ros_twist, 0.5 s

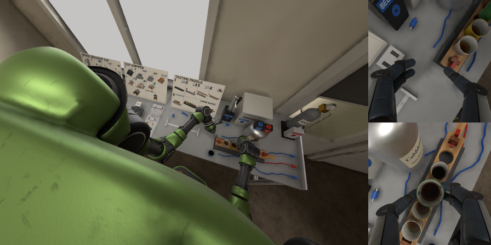R 531 -175 133, 33 -29 -90, -67 -74 0, 40, tips 0 -29 145, 12 29 146, -12 28 146. L 511 51 125, 32 -30 -90, -67 -74 0, 57, tips 0 37 145, 12 -36 146, -12 -37 147. Base. Camera 85 35 990, 37 26 -89, 57 -82 0

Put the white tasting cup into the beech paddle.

right_twist: {linear: {x: 0.000, y: -0.001, z: -0.001}, angular: {x: 0.00, y: 0.00, z: 0.00}}
right_gripper: {position: 0.025}
right_thumb: {thumb_x: 0.000, thumb_y: 0.000, thumb_z: 0.000}
right_index: {index_x: 0.000, index_y: 0.000, index_z: 0.000}
right_middle: {middle_x: 0.000, middle_y: 0.000, middle_z: 0.000}
left_twist: {linear: {x: 0.000, y: 0.000, z: 0.000}, angular: {x: 0.00, y: 0.00, z: 0.00}}
left_gripper: {position: 0.057}
left_thumb: {thumb_x: 0.000, thumb_y: 0.000, thumb_z: 0.000}
left_index: {index_x: 0.000, index_y: 0.000, index_z: 0.000}
left_middle: {middle_x: 0.000, middle_y: 0.000, middle_z: 0.000}
cmd_vel: {linear: {x: 0.000, y: 0.000}, angular: {z: 0.000}}
